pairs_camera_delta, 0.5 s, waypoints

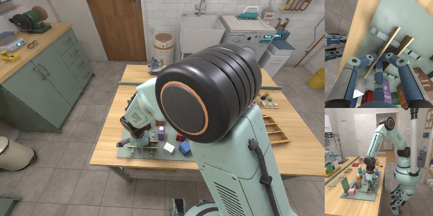R -105 199 667, 0 62 79, 5 -79 62, 6, tips 0 -13 147, 10 6 147, -5 4 147. Base. Camera 683, 0 -62 -78

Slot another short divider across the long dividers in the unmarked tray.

position x=+0 y=-2 z=-3 grip=-2 thumb thumb_x=+0 thumb_y=+18 thumb_z=-9 index index_x=-21 index_y=-13 index_z=-13 middle middle_x=+16 middle_y=-11 middle_z=-13 | base forward=+0 left=+0 turn_left=+0.0
